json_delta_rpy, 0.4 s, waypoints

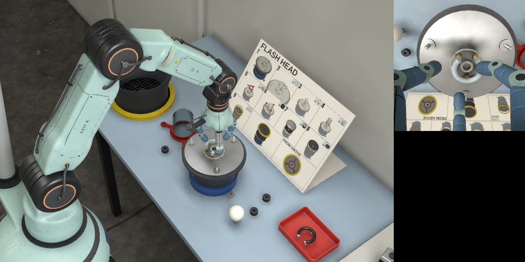R 451 -25 185, -1 -2 -100, 49 87 -2, 53, tips 0 -36 146, 29 17 146, -30 17 146. Base. Camera -181 -851 1408, 37 55 -75, 83 -56 0

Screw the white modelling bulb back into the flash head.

{"arm": {"position": {"x": -31.9, "y": -124.4, "z": -0.4}, "rotation": {"roll": 0.5, "pitch": -0.2, "yaw": -0.4}, "grip": 0.39, "thumb": {"thumb_x": 0.0, "thumb_y": 0.0, "thumb_z": 1.0}, "index": {"index_x": 2.0, "index_y": 1.0, "index_z": 1.0}, "middle": {"middle_x": -1.0, "middle_y": 1.0, "middle_z": 1.0}}, "base": {"forward": 0.2, "left": 0.0, "turn_left": 0.0}}
